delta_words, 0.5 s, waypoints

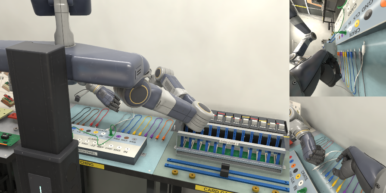R -48 635 1418, -55 82 -15, -13 10 99, 13, tips 15 27 124, 15 66 125, 7 44 75, -10 40 66, -22 39 60. L -128 690 1440, 62 73 30, -45 1 89, 0, tips 18 -38 106, 19 -51 108, 7 -44 65, -10 -43 58, -22 -41 52. Base. Camera 787, 0 39 92, 100 -1 0

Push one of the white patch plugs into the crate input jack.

R left 15 down 26 away 39 tipnear 5 cw 2 tipleft 15 open 1t500500500i500500500m500500500r500500500l500500500 L right 16 up 2 away 8 tipaway 4 cw 7 tipright 8t501492496i502508495m500499497r499500498l500499499
